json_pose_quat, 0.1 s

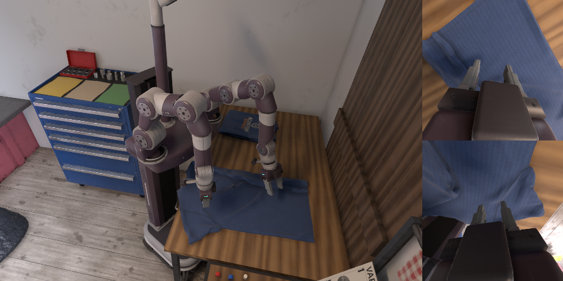R 299 -111 894, -3 10 -99, 75 -65 -9, 36. L 501 154 899, 41 -3 -91, -23 -97 -7, 55. Base. Camera 785 -689 1865, -48 60 -64, 76 65 3
{"right": {"position": [0.299, -0.111, 0.894], "rotation": [0.055, -0.910, -0.412, -0.006], "gripper": 0.036}, "left": {"position": [0.501, 0.154, 0.899], "rotation": [0.010, -0.970, 0.119, -0.210], "gripper": 0.055}, "base": [0.000, 0.000, 0.000]}

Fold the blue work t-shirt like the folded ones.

{"right": {"position": [0.310, -0.135, 0.892], "rotation": [0.040, -0.925, -0.378, -0.003], "gripper": 0.037}, "left": {"position": [0.542, 0.138, 0.898], "rotation": [0.021, -0.969, 0.054, -0.239], "gripper": 0.053}, "base": [0.000, 0.000, -0.001]}
